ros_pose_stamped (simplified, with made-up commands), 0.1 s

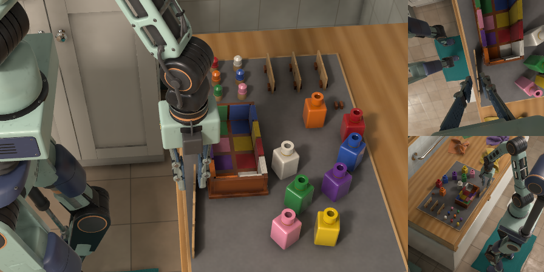R 360 -152 108, 1 0 -100, 100 7 1, 25. Base. Camera 333 -857 1037, 5 65 -76, 100 -8 0
pose: {position: {x: 0.3603, y: -0.1522, z: 0.1085}, orientation: {x: 0.683, y: 0.730, z: 0.004, w: 0.001}}
gripper: {position: 0.0245}
base: {forward: 0.0000, left: 0.0000, turn_left: 0.000}

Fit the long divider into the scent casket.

pose: {position: {x: 0.3609, y: -0.1713, z: 0.0855}, orientation: {x: 0.721, y: 0.693, z: 0.001, w: 0.004}}
